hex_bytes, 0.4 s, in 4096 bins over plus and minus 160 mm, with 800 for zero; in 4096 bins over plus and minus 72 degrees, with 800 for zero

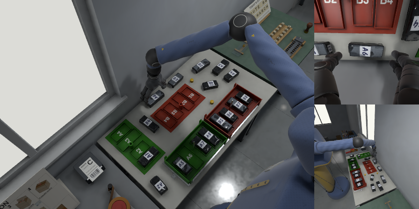R -93 1317 922, -6 100 5, -72 -1 -69, 139, tips 0 -82 177, 15 80 178, -15 79 178. Base. Camera 1402, -5 84 54, 100 6 0

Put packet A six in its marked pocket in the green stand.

7CC7E585A8048007E316F800800800800800800800800800800800800
